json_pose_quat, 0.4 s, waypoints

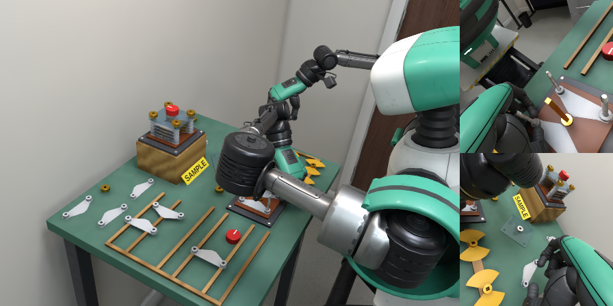R 467 -261 103, 2 1 -100, 77 63 2, 15, tips 18 26 107, 17 68 108, 6 44 74, -10 40 66, -21 39 59. L 362 -50 11, 6 9 -99, 90 -44 2, 7, tips 18 -30 106, 18 -60 108, 6 -45 63, -10 -43 56, -22 -41 51. Base. Camera 127 748 709, 36 -74 -57, -87 -48 8
{"right": {"position": [0.467, -0.261, 0.103], "rotation": [0.005, 0.429, 0.903, 0.008], "gripper": 0.015, "thumb": [0.018, 0.026, 0.107], "index": [0.017, 0.068, 0.108], "middle": [0.006, 0.044, 0.074], "ring": [-0.010, 0.040, 0.066], "little": [-0.021, 0.039, 0.059]}, "left": {"position": [0.362, -0.050, 0.011], "rotation": [0.021, -0.848, -0.528, -0.050], "gripper": 0.007, "thumb": [0.018, -0.030, 0.106], "index": [0.018, -0.060, 0.108], "middle": [0.006, -0.045, 0.063], "ring": [-0.010, -0.043, 0.056], "little": [-0.022, -0.041, 0.051]}, "base": [0.000, 0.000, 0.000]}

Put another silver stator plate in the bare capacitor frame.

{"right": {"position": [0.467, -0.260, 0.103], "gripper": 0.014, "index": [0.017, 0.067, 0.108], "ring": [-0.010, 0.041, 0.066]}, "left": {"gripper": 0.013, "thumb": [0.018, -0.027, 0.106], "index": [0.018, -0.066, 0.108], "middle": [0.006, -0.044, 0.071], "ring": [-0.010, -0.040, 0.062], "little": [-0.021, -0.039, 0.056]}}
